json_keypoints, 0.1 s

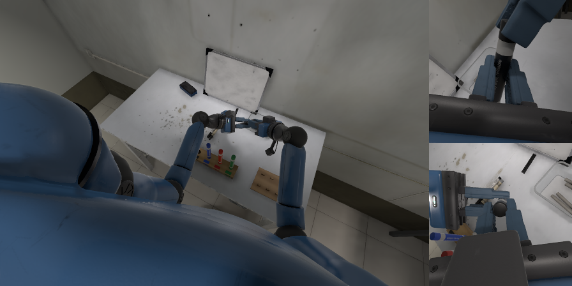R 569 49 983, 47 66 -59, 69 -69 -22, 19. L 585 80 939, 52 -79 -33, -82 -36 -44, 19. Base. Camera 91 26 1603, 45 20 -87, 40 -92 0
{"right": {"points": [512.6, -29.8, 1053.5, 555.1, 62.6, 986.9, 581.9, 35.9, 978.2]}, "left": {"points": [523.1, 174.2, 978.8, 569.3, 72.6, 930.6, 601.2, 86.4, 947.6]}, "base": [0.0, 0.0, 0.000]}

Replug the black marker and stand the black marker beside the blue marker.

{"right": {"points": [513.3, -28.0, 1050.4, 562.2, 57.9, 981.6, 576.0, 44.1, 977.1]}, "left": {"points": [522.4, 172.8, 981.8, 576.2, 74.4, 937.9, 592.7, 81.6, 946.7]}}
